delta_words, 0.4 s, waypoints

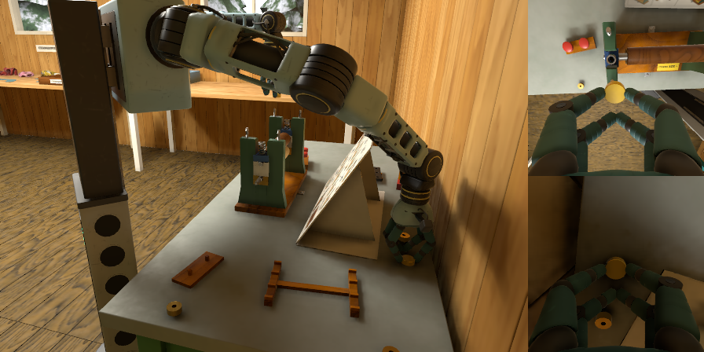R 329 467 732, 0 100 0, -100 0 2, 23, tips 18 -20 130, 19 19 130, -19 7 126, -19 -6 126. L 27 183 1278, -1 100 0, -33 0 -94, 23, tips 18 18 131, 19 -21 131, -19 -6 126, -19 6 126. Base. Camera 481, 0 36 93, 100 -1 0

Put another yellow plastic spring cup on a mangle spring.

R up 60 tipaway 0 close 15t500515496i500480492m500494497r500506497 L right 28 down 24 near 2 ccw 2 close 15t500487495i500524491m500506497r500493496 B500500500
